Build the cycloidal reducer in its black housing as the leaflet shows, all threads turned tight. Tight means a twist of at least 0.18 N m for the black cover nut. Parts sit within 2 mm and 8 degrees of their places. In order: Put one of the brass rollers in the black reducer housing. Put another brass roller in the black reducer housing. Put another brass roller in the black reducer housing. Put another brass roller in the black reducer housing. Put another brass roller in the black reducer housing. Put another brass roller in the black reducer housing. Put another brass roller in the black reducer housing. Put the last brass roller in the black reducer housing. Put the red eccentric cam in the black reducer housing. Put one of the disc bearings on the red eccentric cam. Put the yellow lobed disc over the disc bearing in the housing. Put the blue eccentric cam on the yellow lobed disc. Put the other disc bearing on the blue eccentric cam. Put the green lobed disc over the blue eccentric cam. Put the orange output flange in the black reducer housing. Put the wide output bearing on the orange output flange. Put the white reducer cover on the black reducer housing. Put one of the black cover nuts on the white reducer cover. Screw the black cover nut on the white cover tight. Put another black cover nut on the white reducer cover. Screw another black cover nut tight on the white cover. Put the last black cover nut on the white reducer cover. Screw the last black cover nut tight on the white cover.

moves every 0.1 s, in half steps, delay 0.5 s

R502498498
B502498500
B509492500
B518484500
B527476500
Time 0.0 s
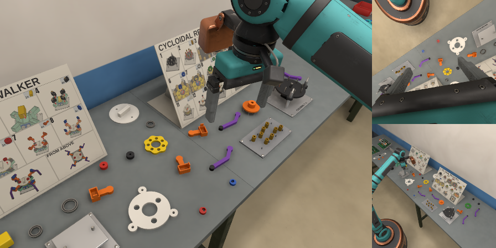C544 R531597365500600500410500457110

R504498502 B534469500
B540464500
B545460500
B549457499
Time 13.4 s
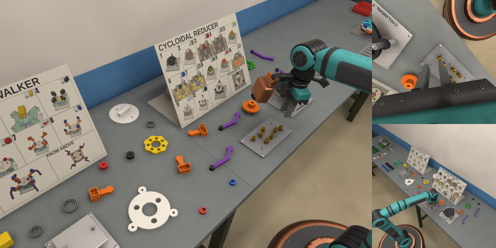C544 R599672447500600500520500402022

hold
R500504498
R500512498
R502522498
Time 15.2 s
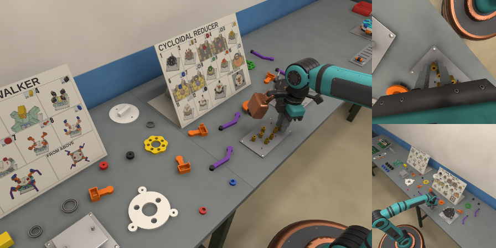C544 R599683445500600500519500402022

hold
R502482500
R502464500
R502440500
R504424504
R512416520500498500500
R523416542
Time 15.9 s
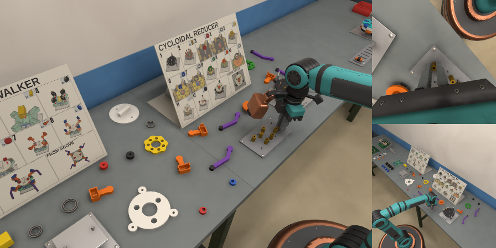C544 R599682445500600500519500402013

R537422573500496500500
R550426597500496500500
R560432615500494500500
R566440623500494500500
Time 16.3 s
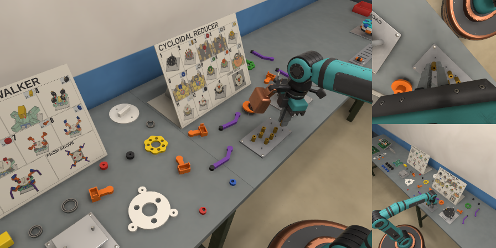C544 R599673445500600500519500402013

R564458619500494498500
R558476607502494498500
R543504581
R529528553
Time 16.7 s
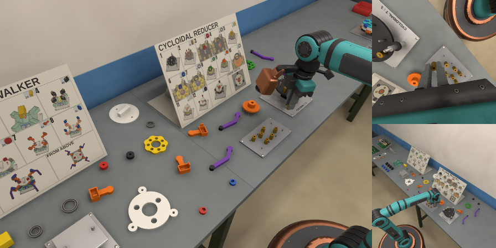C544 R606659460499600500521500402013

R516544526
R508546510
R502534502
R500516498
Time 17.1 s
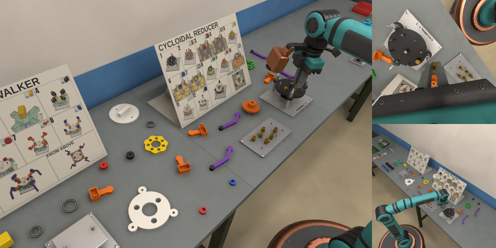C544 R615654478499600499524500403013

hold
hold
hold
R500502498
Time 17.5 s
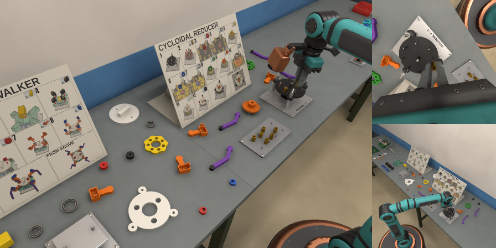C544 R617662481500600500525500403013

R500504498
R500508498
R500508498
R500508498
R500510498
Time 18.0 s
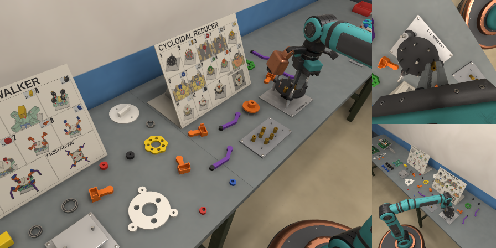C544 R617662481500600500525500403013

R500516498
R500520498
R500520496
R500518496
